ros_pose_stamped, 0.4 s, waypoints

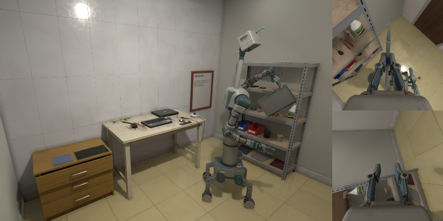R 406 -59 616, 94 9 -32, -32 -4 -95, 36. L 504 269 1248, 61 1 -79, 1 -100 -1, 7. Base. Camera -316 -1962 1532, -20 94 -27, 98 21 0
right_pose: {position: {x: 0.4055, y: -0.0589, z: 0.6165}, orientation: {x: -0.604, y: 0.544, z: -0.395, w: 0.427}}
right_gripper: {position: 0.0363}
left_pose: {position: {x: 0.5039, y: 0.2687, z: 1.2483}, orientation: {x: -0.946, y: -0.004, z: -0.323, w: 0.006}}
left_gripper: {position: 0.0074}
base: {forward: 0.0000, left: 0.0000, turn_left: 0.000}

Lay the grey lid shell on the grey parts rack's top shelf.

right_pose: {position: {x: 0.4067, y: -0.0579, z: 0.6161}, orientation: {x: -0.605, y: 0.544, z: -0.396, w: 0.426}}
left_pose: {position: {x: 0.4659, y: 0.3407, z: 1.2956}, orientation: {x: -0.873, y: 0.008, z: -0.469, w: -0.135}}
left_gripper: {position: 0.0004}
base: {forward: -0.0003, left: 0.0002, turn_left: 0.000}
